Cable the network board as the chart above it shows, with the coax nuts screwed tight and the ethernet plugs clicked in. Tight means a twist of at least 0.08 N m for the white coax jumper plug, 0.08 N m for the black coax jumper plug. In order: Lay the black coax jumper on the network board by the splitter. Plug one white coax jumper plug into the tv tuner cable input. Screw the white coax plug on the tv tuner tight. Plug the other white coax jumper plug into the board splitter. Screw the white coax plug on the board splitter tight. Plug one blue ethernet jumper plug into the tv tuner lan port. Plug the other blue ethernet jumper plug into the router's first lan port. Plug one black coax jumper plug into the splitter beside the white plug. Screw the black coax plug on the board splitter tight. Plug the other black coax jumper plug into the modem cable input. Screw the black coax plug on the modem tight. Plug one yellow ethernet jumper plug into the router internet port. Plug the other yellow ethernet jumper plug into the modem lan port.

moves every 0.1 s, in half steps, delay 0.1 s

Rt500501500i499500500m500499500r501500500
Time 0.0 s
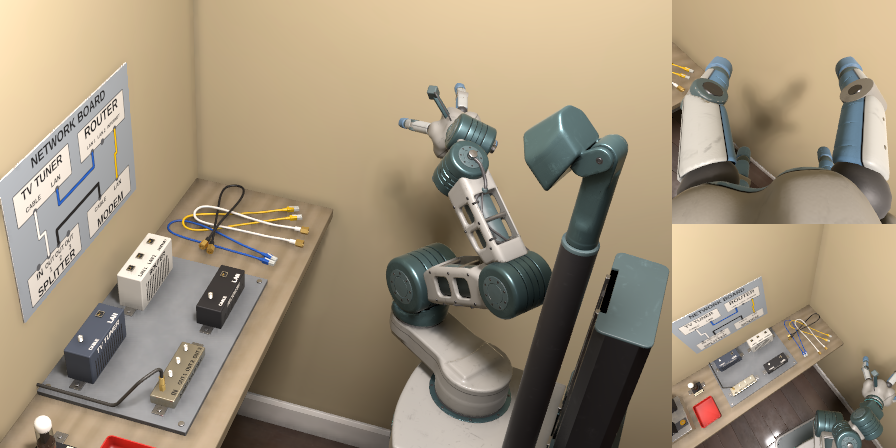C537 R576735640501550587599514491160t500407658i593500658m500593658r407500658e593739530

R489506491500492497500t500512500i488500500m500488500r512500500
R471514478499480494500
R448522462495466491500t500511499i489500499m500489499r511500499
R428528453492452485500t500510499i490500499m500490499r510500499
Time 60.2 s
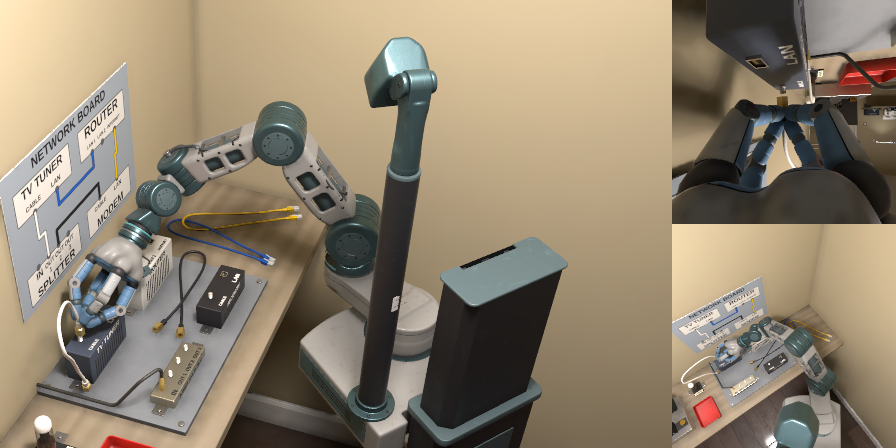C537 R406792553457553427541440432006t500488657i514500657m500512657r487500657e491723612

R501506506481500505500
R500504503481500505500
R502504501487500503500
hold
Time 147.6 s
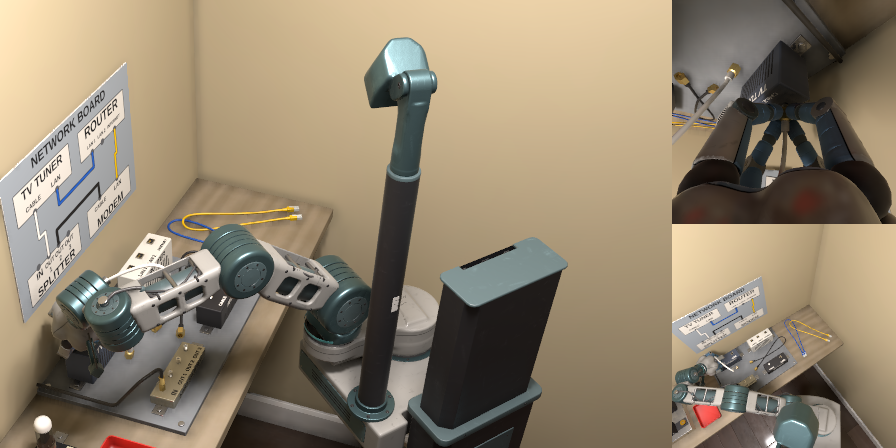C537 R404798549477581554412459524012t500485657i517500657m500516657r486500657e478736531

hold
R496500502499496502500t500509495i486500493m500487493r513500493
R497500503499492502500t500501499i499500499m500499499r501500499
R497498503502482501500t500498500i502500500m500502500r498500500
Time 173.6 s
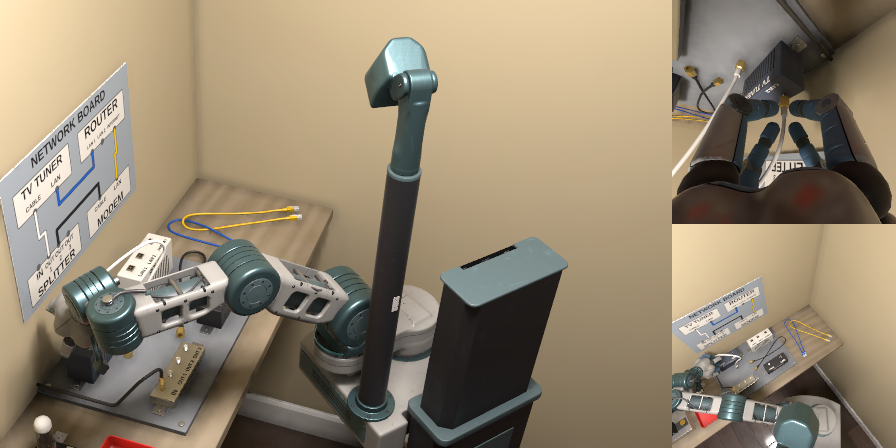C537 R406791544473580554411458519026t500478658i523500657m500522658r478500657e481738524

R511494483506490499500e521476512
R517494480507486501500e524470515
R521494481507486504500e529466522
R528494485507484504500e534466528
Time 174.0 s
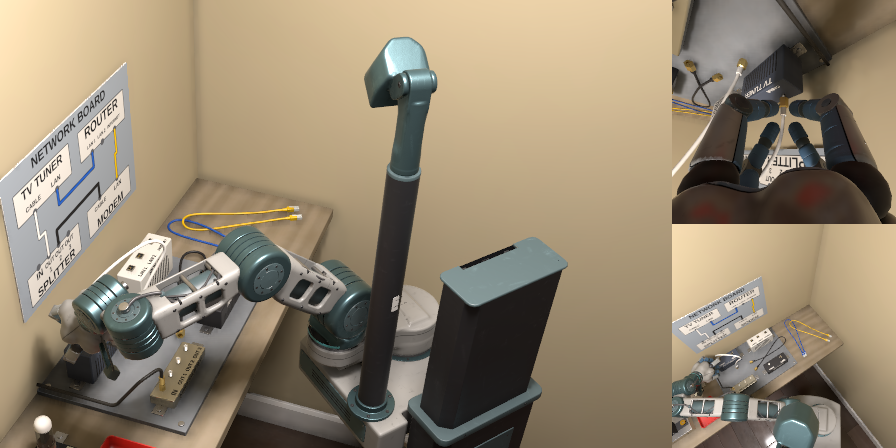C537 R408789541469578555411457511026t500477658i523500657m500522658r478500657e484732526

R533496488506482502500e537464534
R538500492506480502500e539464540
R541504498505480504500e541466547
R546506504505480504500e542468553
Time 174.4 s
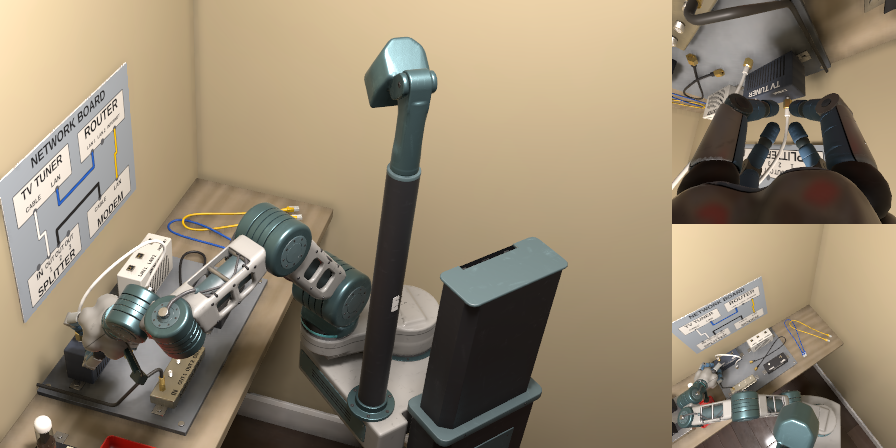C537 R416789538458573554412454494026t500478658i523500657m500522658r478500657e492725533

R549508510503480503500e541470557
R551510514502480504500e538474560
R550512518500482503500
R547514521500484500500
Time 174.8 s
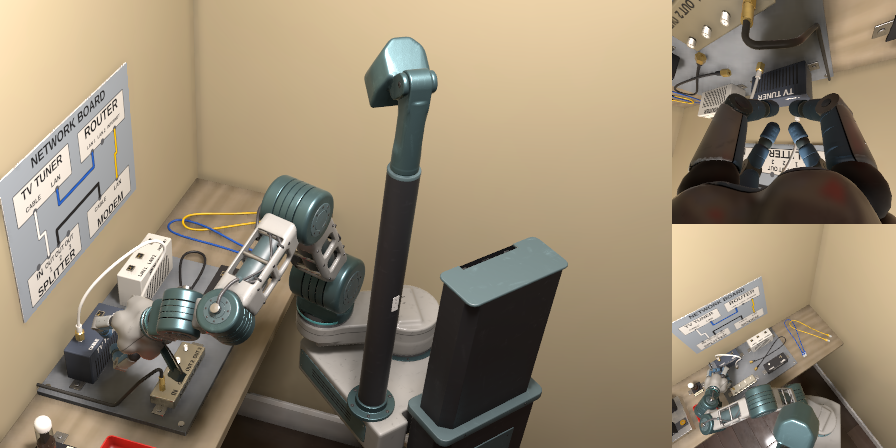C537 R426791540448570548415450480026t500478658i523500657m500522658r478500657e501718545

R543514523500486500500
R536514522500486500500
R530512520500490500500e517494545
R524510515500492500500
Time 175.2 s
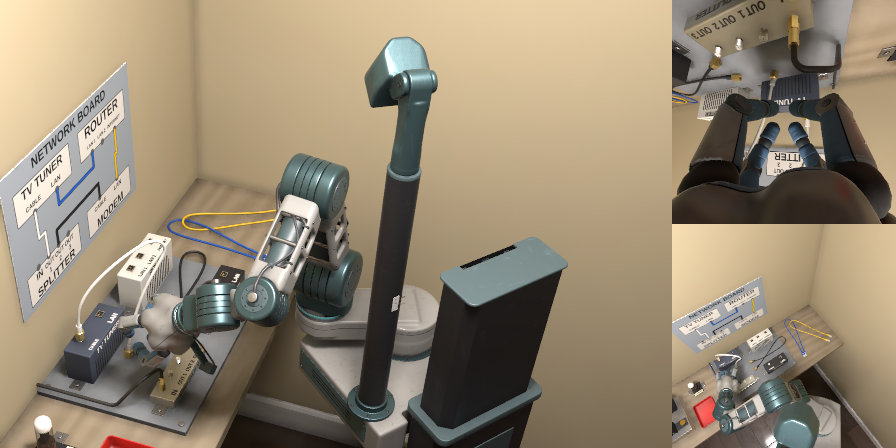C537 R434794545442569542419450471026t500477658i523500657m500522658r478500657e508714556

R515506513500496500500
R509502505500498500500
hold
hold
